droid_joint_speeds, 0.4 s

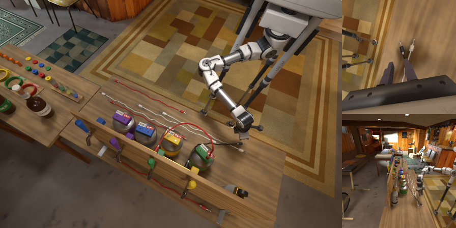R joints 53 78 -95 111 -87 80 -60, 658 97 139, -16 28 -95, 88 47 -1, 28. Torso joints 661. Base. Camera 1206 -157 1085, -44 -17 -88, -46 89 5

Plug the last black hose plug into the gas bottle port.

[-0.13, -0.14, -0.13, -0.11, -0.15, -0.11, -0.02, 0.75, -0.001, 0.000, 0.000, 0.000]
